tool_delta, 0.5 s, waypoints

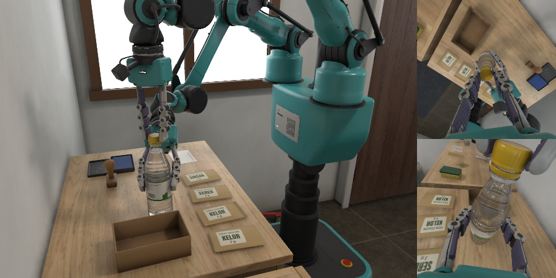R -123 376 680, 3 50 -86, -100 0 -3, 60. L -123 248 686, 0 100 0, -93 0 36, 30. Camera 475, 0 36 93, 100 1 0

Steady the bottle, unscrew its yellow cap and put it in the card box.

R499499499499501500495 L500500500500500439492
